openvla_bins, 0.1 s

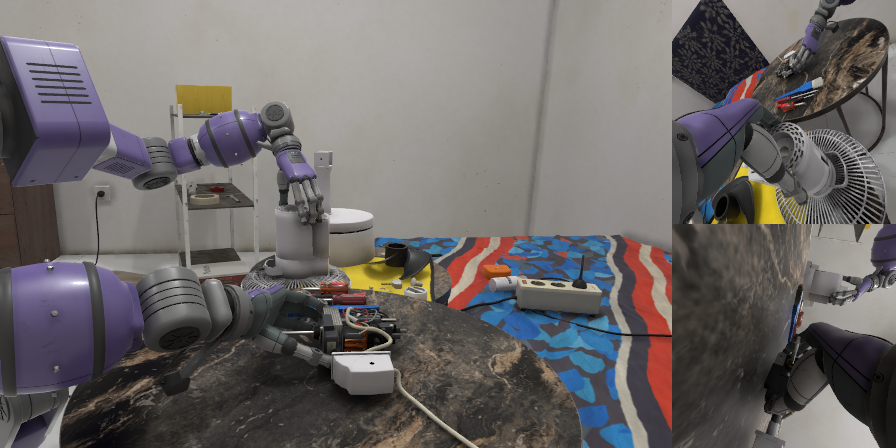R -17 160 651, 88 42 20, -11 -23 97, 76, tips 16 4 125, 21 95 126, 4 95 125, -13 95 122. L -88 -19 1030, 1 98 21, -51 -17 85, 96, tips 15 11 123, 21 -104 125, 4 -105 125, -12 -105 122. Camera 375, 2 -97 -23

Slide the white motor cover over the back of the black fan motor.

128 128 128 128 128 128 163 128 128 128 128 128 128 128 128 128 128 128 128 128 128 128 128 128 128 245 128 126 128 128 129 128 128 129 128 128 129 128
